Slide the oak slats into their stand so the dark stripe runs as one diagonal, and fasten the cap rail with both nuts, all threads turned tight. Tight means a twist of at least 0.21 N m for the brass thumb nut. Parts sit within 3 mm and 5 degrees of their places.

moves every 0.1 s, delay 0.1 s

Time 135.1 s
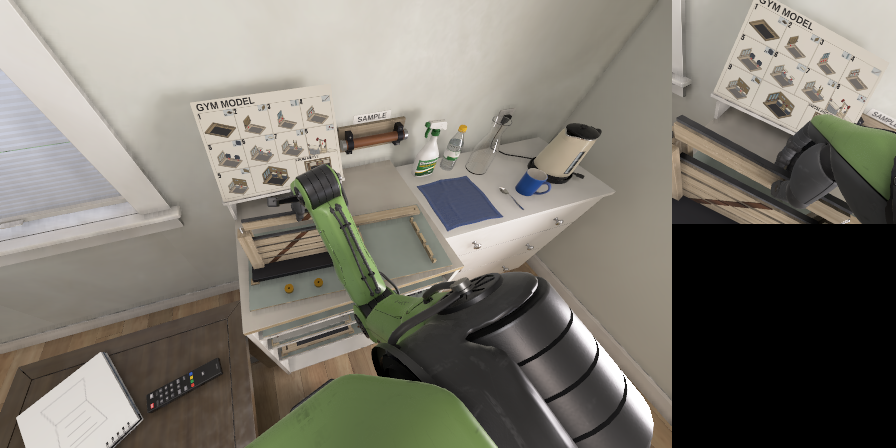C551 R476630361485599499479498598008t516535624i524558626m506558626r490543556e523632296 E467552

R501503500503497499500
R501505499
R501506499501499500500
R500506500
R499506500
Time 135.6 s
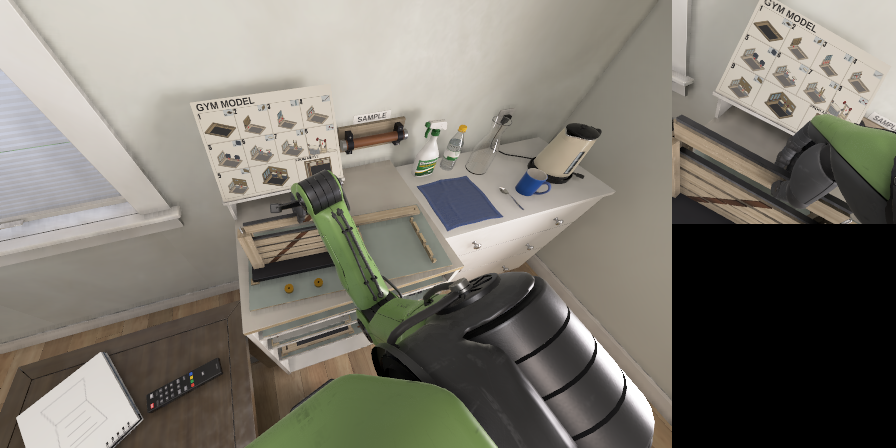C551 R476632361486599502476495597008t516535624i524558626m506558626r490543556e525633293 E467552

R499506500
R500505500
hold
R500501499
hold
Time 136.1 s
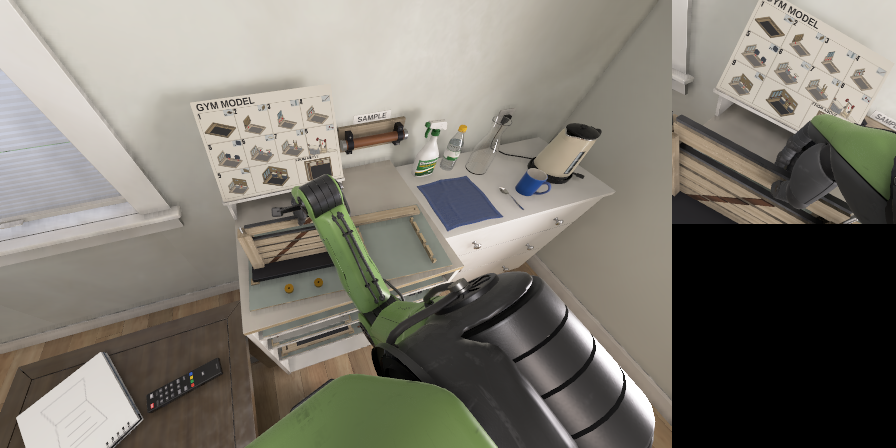C551 R476634361486599502476495597008t516535624i524558626m506558626r490543556e526634292 E467552

hold
Rt501511497m500495498
R500499500
hold
R500498500
hold
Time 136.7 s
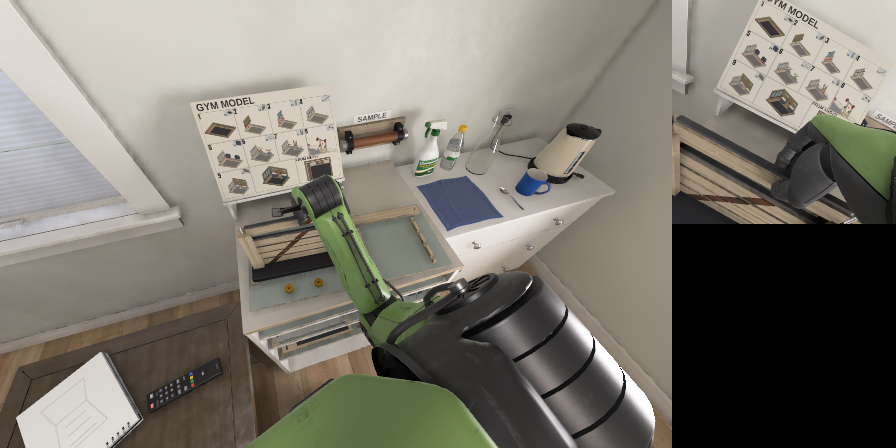C551 R476634361486599502476495597008t516535624i524558625m506558625r490543556e526634292 E467552

hold
hold
R500501500t501516494i498491496m499493496
R501502501t502520492i498489495m499491495
R501504500t502521492i498488495m499490495
R501507500m500491496
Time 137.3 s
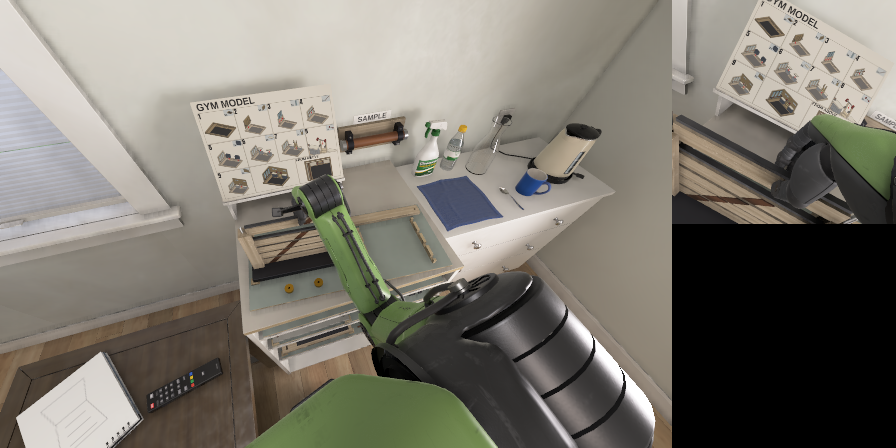C551 R477635361486599502476495597007t516536624i524557625m506557625r490543556e526634292 E467552

R501511500
R502514500
R501514500
R501512500
R501507500
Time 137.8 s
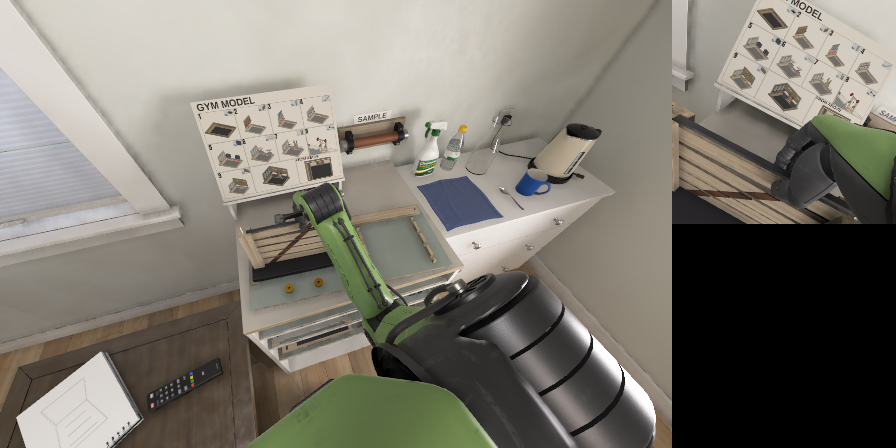C551 R477640361486599502476495597007t516536624i525557625m507557625r490543556e528635289 E467552

hold
hold
R500501500
Rt501516495i497491497m499493497
Rt500505498i499497499m500498499
Rt500499500i500501500m500501500
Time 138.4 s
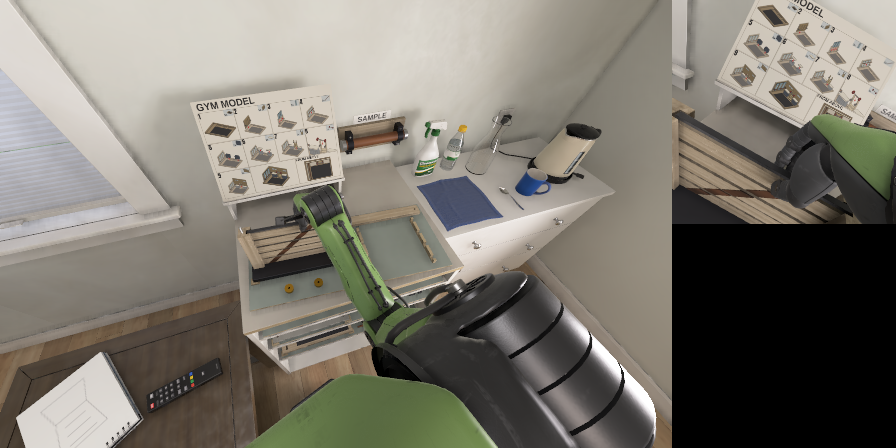C551 R477641361486599502476495597007t516535624i524558625m506558625r490543556e528635289 E467552

Rt500498500i501502500m500502500
Rt500497500i501503500m500503500
Rt500496500i500504500m500504500
Rt500494500i500506500m500506500r500498504
R500500500t499495500i499505500m500505500r500499505
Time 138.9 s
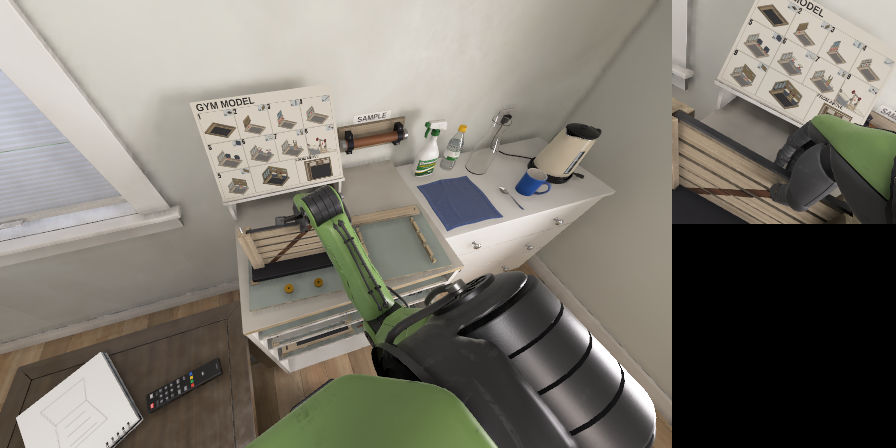C551 R477641361486599502476495597018t516530624i525563625m506563625r490543556e528635289 E467552

Rr500499505
Rr500499506
hold
Rr500499504
hold
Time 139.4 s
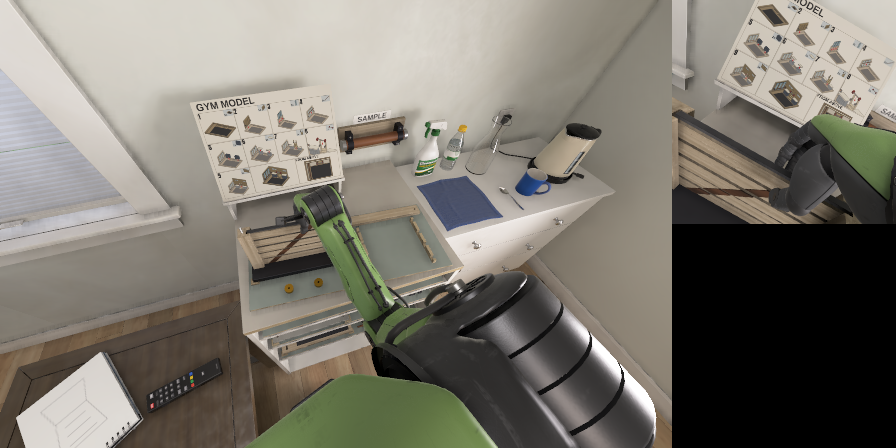C551 R477641361486599502476495597024t515527624i524566625m506566625r490540565e528635289 E467552

hold
R500492500
R500485500
R500479500
R500479500
R500486500
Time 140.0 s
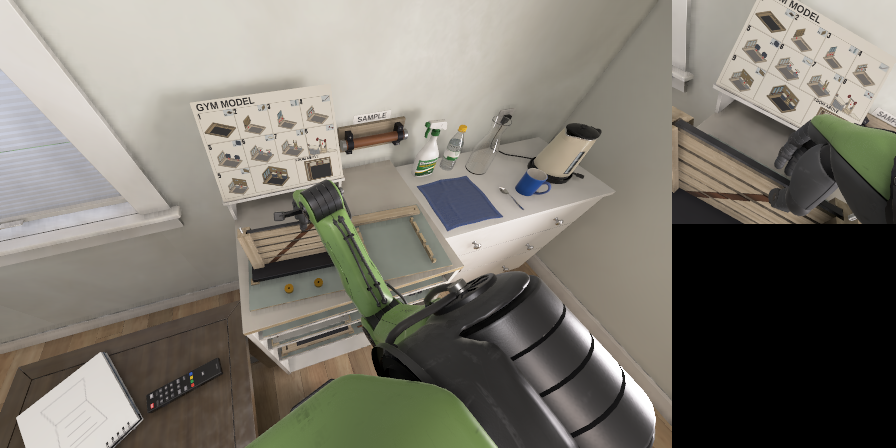C551 R477635361486599502476495597024t515527624i524566625m506566625r490540566e526634293 E467552

hold
R500499500
R500500500500500500500
hold
Rt500496501i499506502m499497498
Rt499484502i497519503m499484486
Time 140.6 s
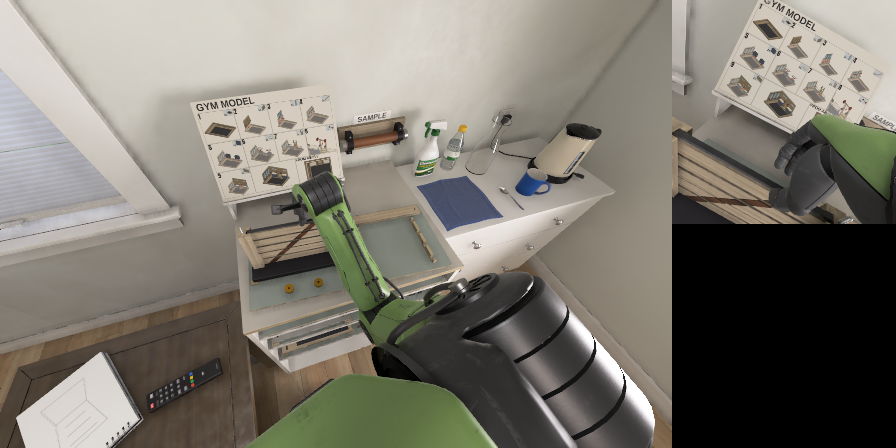C551 R477632361486599502476495597025t515526624i524567626m506566625r490540566e526633293 E467552

Rt500471501i494531501m499477467
Rt500468498i495531497m500483461
Rt501475496i494521495m501494469
Rm501499483
Rt500494499m501498493
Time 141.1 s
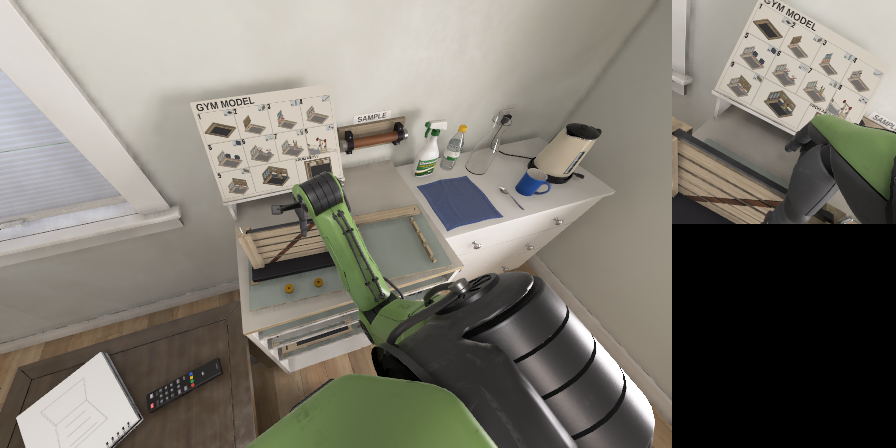C551 R477632361486599502476495597068t515490623i516602625m506544580r490540566e526633293 E467552

Rm500500495
hold
hold
hold
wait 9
R507495494502501501500t500510502i500495501
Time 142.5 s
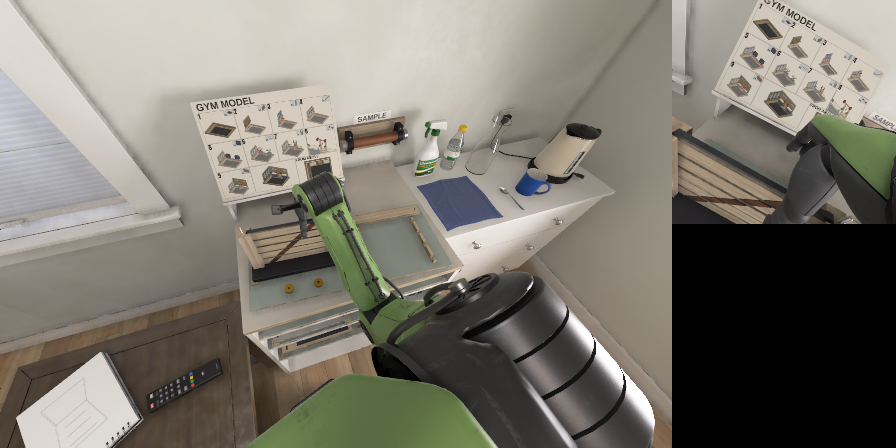C551 R477632361486599502476495597070t515488623i515602625m506544575r490540566e526633293 E467552

R517492487504503501500t500517502i500488501
R529492480507504502500
R538496477509506502500t500511500
R545501480510507503500t500509500i500494499
R548506486510508502500t500499500i500502500
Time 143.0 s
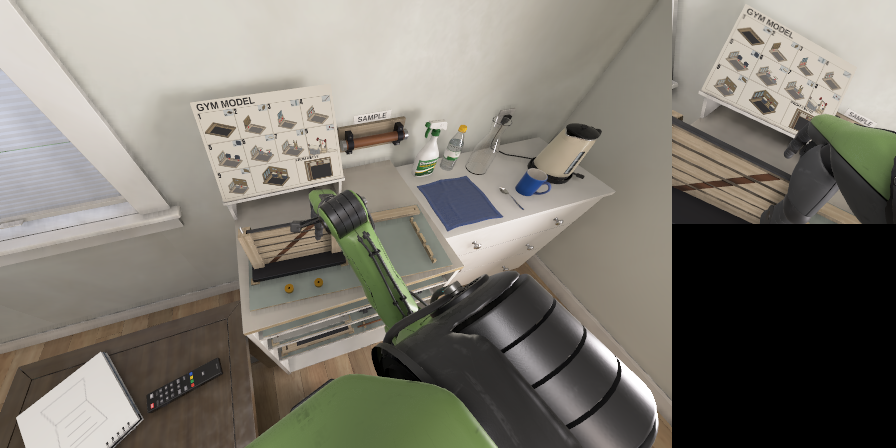C551 R492630353483597516485481597044t515507625i515589626m506544575r490540566e547636284 E467552

R545509494508506502500t500505500i500495500m500500498r500500499
R541510501507504502500t500500499i500498499m500500499r500500501
R535511506505502502500i500494499
R531510510504501502500t500502500i500497500m500500501r500500501
R528510513502500502500t500507500i500493500m501500500r500500499
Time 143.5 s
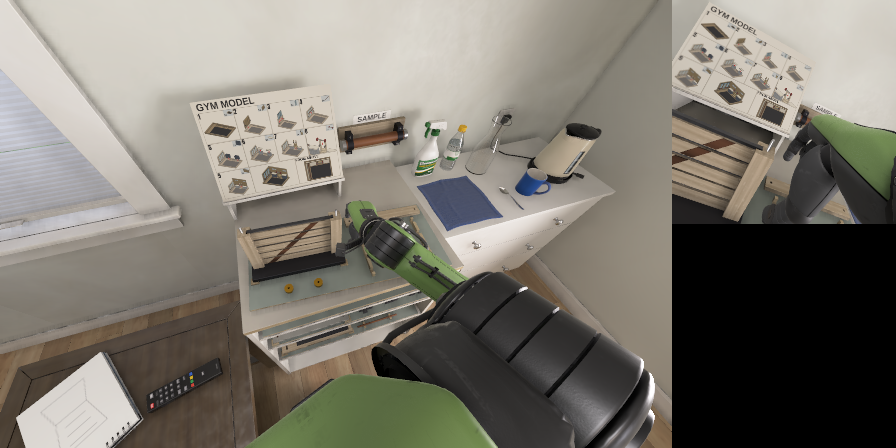C551 R513635354481594529493469595040t515509624i515584625m506544574r490540566e588617283 E467552

R526510515501498502500t500502500i500499500m500500501r500500499
R524509518499497502500t500506500i500493500m500500499
R522508521498497502500t500498500i500502500m499500500
R521507525496497502500r500500501
R520505528495496501500m500500501
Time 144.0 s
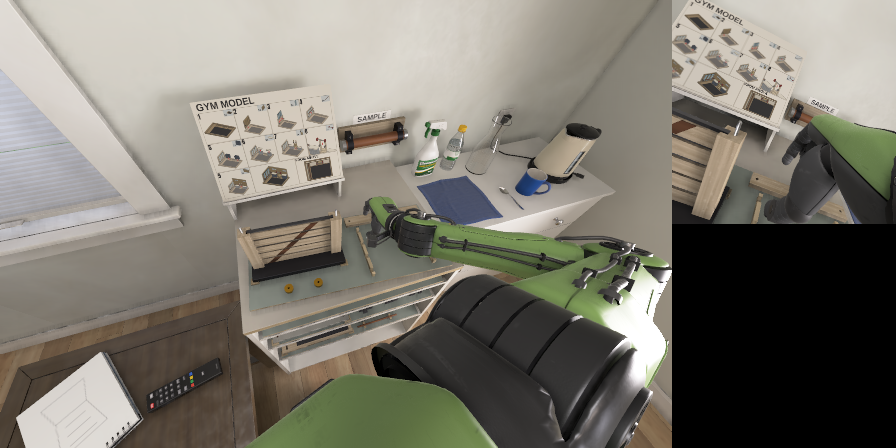C551 R525640364476594526489471595034t515513624i515580625m506544574r490540566e605581299 E467552

R519503533494496501500
R518501537493496500500
R517498541492496499500
R516495545491496499500
R516492546491496498500
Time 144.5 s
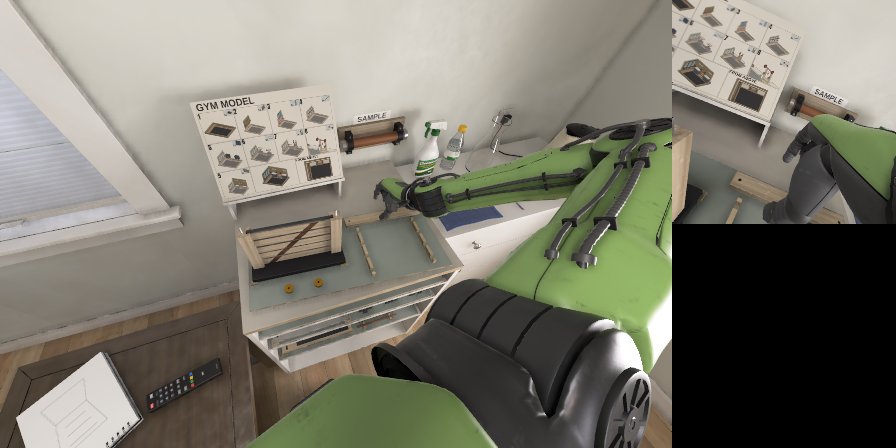C551 R535640383475596511482484597037t515511624i515582625m506544575r490540566e594548321 E467552

R516489545492497497500
R517488541492498497500
R517488535493498497500
R513490526495499497500
R509492518496500498500
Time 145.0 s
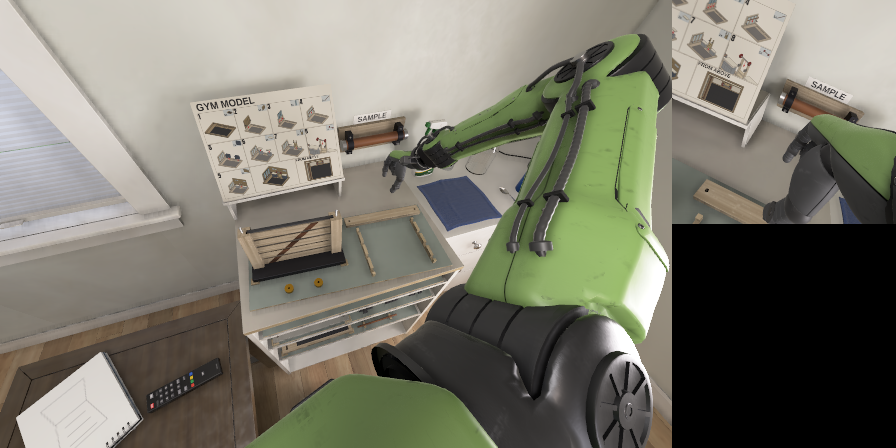C551 R543635402479598497477498597037t515511624i515582625m506544575r490540566e579537332 E467552

R505495509
R502498503500500499500
hold
hold
hold
hold
